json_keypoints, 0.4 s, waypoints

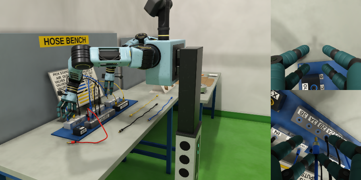R 464 -41 199, 13 8 -99, -59 81 -1, 40, tips 19 -29 131, 19 28 131, -19 10 132, -19 -9 132. L 503 341 154, 8 46 -89, 100 -9 4, 20, tips 19 18 131, 19 -18 131, -19 -18 131, -19 19 131. Base. Camera -324 1145 574, 42 -87 -25, -90 -43 -2
{"right": {"points": [448.0, -50.7, 317.9, 481.2, -65.5, 199.6, 445.9, -16.6, 199.0], "thumb": [18.6, -28.6, 131.1], "index": [18.6, 27.9, 131.0], "middle": [-18.6, 9.7, 131.7], "ring": [-18.6, -9.3, 131.8]}, "left": {"points": [493.9, 285.9, 259.9, 523.1, 339.1, 154.4, 482.9, 342.5, 152.8], "thumb": [18.6, 18.1, 131.1], "index": [18.6, -18.4, 130.9], "middle": [-18.6, -18.3, 130.7], "ring": [-18.6, 18.6, 130.8]}, "base": [0.0, 0.0, 0.000]}

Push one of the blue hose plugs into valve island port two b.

{"right": {"points": [441.5, -41.1, 275.7, 482.3, -53.7, 159.6, 454.7, -0.2, 159.7], "index": [18.6, 27.9, 130.9], "middle": [-18.6, -7.0, 123.9], "ring": [-18.6, 7.4, 123.9]}, "left": {"points": [427.9, 273.8, 229.6, 487.6, 339.9, 146.7, 451.6, 359.0, 146.0], "index": [18.6, -18.8, 131.0], "middle": [-18.6, -17.7, 130.5], "ring": [-18.6, 19.1, 130.9]}, "base": [-0.1, 0.2, 0.000]}
